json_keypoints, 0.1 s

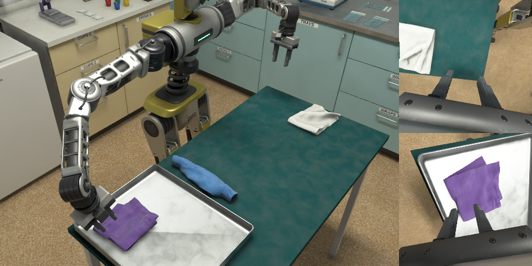R 236 -659 91, 3 34 -94, 12 93 34, 34. L 281 340 203, -1 -10 -99, -98 19 -1, 51. Base. Camera 881 -1111 1003, -45 64 -62, 81 58 1
{"right": {"points": [232.8, -699.2, 203.6, 233.1, -684.1, 81.5, 239.5, -633.4, 99.9]}, "left": {"points": [282.7, 352.3, 322.1, 246.3, 346.8, 202.5, 315.8, 333.4, 202.9]}, "base": [0.0, 0.0, 0.000]}

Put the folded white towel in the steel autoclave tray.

{"right": {"points": [237.1, -681.3, 207.7, 238.7, -668.3, 84.9, 245.3, -613.8, 104.6]}, "left": {"points": [282.6, 352.4, 322.1, 246.2, 346.8, 202.5, 315.8, 333.4, 202.9]}, "base": [-0.2, 0.0, 0.000]}
